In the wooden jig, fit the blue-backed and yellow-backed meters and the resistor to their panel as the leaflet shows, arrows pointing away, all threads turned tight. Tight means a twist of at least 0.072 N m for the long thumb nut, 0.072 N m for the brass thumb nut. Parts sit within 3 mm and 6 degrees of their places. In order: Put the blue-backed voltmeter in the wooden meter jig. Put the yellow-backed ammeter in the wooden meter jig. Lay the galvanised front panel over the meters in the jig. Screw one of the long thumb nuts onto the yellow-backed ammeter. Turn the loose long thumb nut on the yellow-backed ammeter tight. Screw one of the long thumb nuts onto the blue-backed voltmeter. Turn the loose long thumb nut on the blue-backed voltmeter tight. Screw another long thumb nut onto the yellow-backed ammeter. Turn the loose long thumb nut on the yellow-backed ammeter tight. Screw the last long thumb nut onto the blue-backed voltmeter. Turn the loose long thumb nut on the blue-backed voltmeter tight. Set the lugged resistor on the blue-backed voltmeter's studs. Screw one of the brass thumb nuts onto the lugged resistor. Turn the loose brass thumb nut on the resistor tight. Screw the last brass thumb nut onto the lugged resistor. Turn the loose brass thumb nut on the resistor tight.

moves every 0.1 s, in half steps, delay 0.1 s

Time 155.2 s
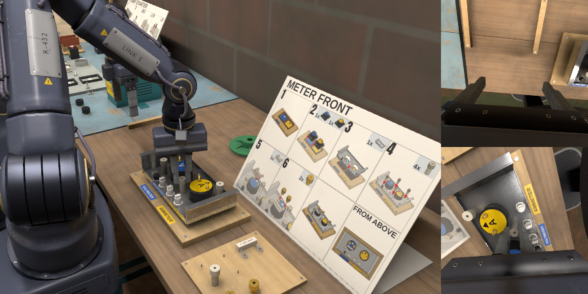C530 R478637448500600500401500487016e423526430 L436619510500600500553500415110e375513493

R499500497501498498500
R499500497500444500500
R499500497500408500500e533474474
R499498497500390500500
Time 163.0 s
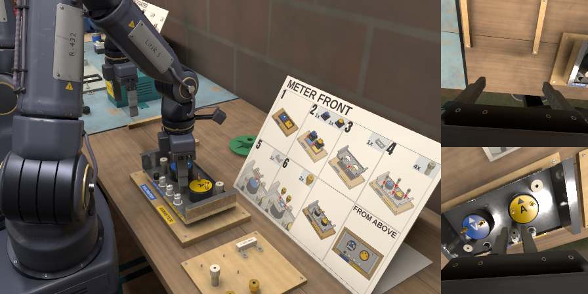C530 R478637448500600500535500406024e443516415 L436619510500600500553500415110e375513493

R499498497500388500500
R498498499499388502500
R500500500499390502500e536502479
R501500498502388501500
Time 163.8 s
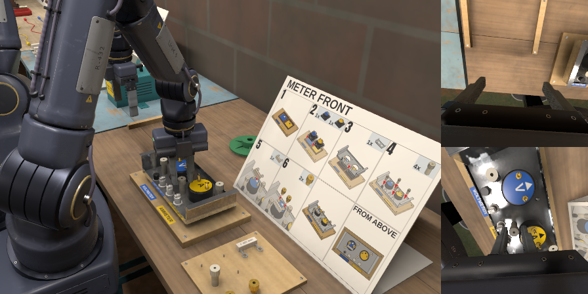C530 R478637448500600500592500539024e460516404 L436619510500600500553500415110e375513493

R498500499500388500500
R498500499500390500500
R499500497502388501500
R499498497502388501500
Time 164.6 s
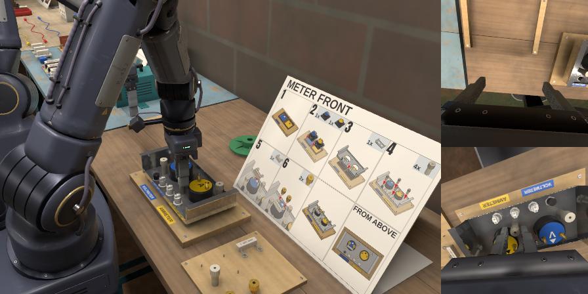C530 R478637448500600500458500591024e473519397 L436619510500600500553500415110e375513493

R501500498500430500500
R501498498500464500500
R498498499
hold
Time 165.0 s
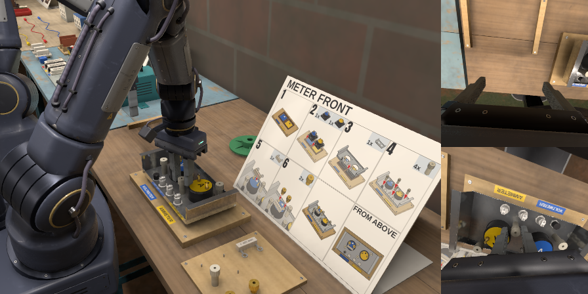C530 R478637448500600500418500557024e477521395 L436619510500600500553500415110e375513493

hold
hold
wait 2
R499500497500546500500
R499500497500592500500
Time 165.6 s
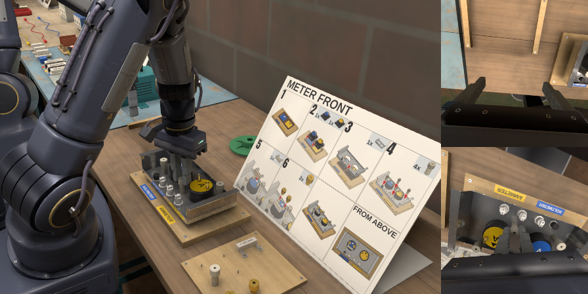C530 R478637448500600500417500556017e477521395 L436619510500600500553500415110e375513493

R499500497500612500500
R499500497500614500500e466488521
R499500497500616500500
R499502497498616499500
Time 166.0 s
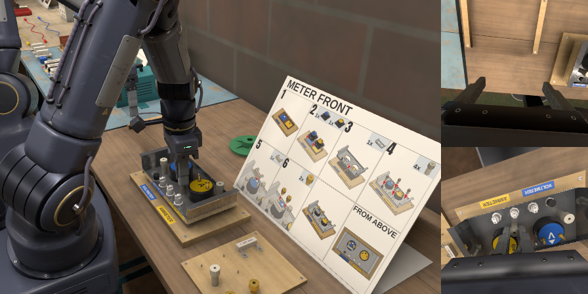C530 R478637448500600500474500597017e472519397 L436619510500600500553500415110e375513493

R499502497498614499500
R499502497500616500500
R499502497500616500500
R498502499498616499500
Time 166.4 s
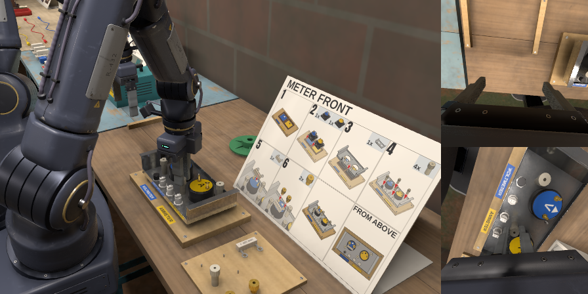C530 R478637448499600500554500584017e466517401 L436619510500600500553500415110e375513493

R498502499498614499500e458496529
R498502499498616499500
R498500499498616499500
R499500497498616499500
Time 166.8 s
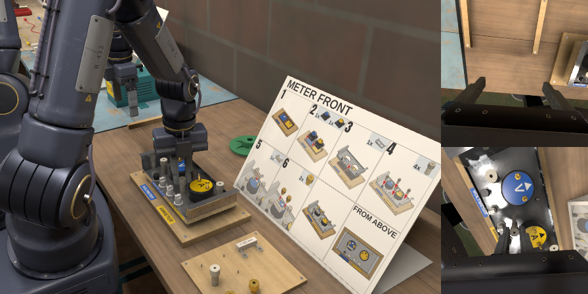C530 R478637448500600500598500518017e458516406 L436619510500600500553500415110e375513493

R498500499500616500500
R498500499500616500500
R498500499498614499500e453504533
R499500497498616499500
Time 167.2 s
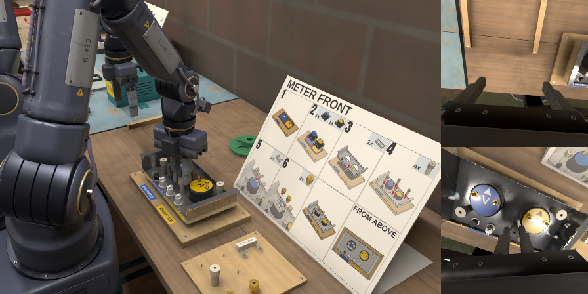C530 R478637448499600500580500441017e450516410 L436619510500600500553500415110e375513493

R499500497498614499500
R499500497498614499500
R499500497498616499500
R499500497498614499500e446518540
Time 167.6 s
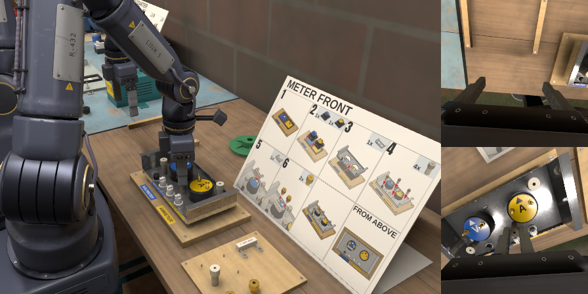C530 R478637448499600500500500400017e439518418 L436619510500600500553500415110e375513493

R499500497498616499500
R499500497498614499500
R499500497498616499500
R499500497498614499500
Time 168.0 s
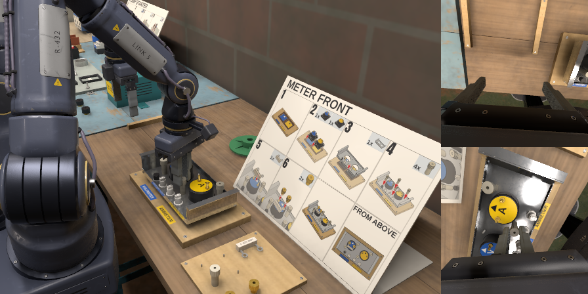C530 R478637448500600501433500425017e431521424 L436619510500600500553500415110e375513493

R499500497498616499500
R499500497498606499510
R499500497497558501508
R499500497499498502500
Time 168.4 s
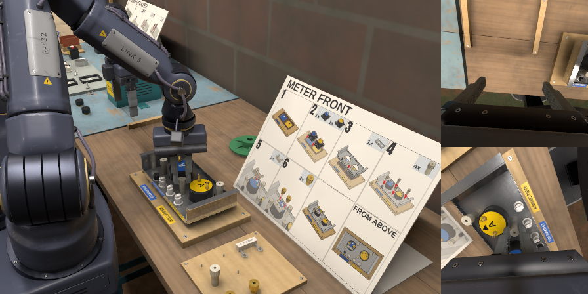C530 R478637448500600500400500502018e421528432 L436619510500600500553500415110e375513493

R499500497500444500500e519486486
R498500496500408500500
R497498498500390500500
R499498497502386501500
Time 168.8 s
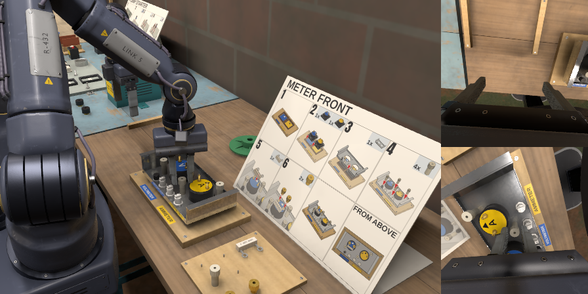C530 R478637448500600499405500468025e424525430 L436619510500600500553500415110e375513493

R501498498502388501500
R501500498502390501500
R498498499500386500500e540482470
R499498497500390500500
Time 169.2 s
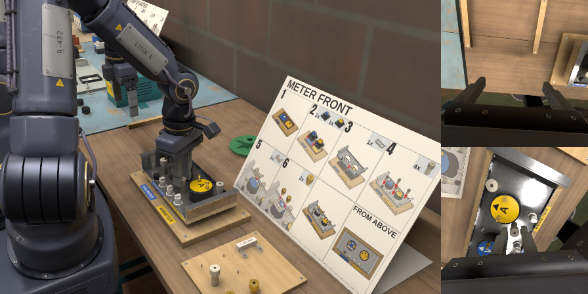C530 R478637448499600500458500409025e435519422 L436619510500600500553500415110e375513493

R499498497500390500500
R499500497502388501500
R498500499502386501500
R498498499502386501500
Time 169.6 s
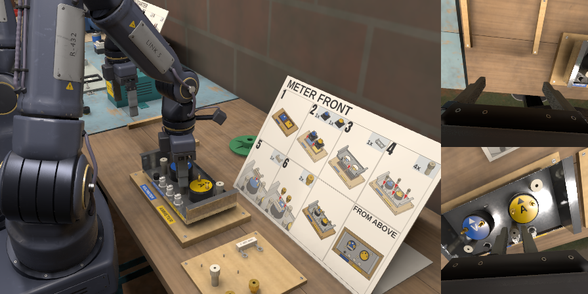C530 R478637448500600500535500406025e444516415 L436619510500600500553500415110e375513493

R499498497500388500500e536496476
R499498497500390500500
R498500499500386500500
R500500500502390501500
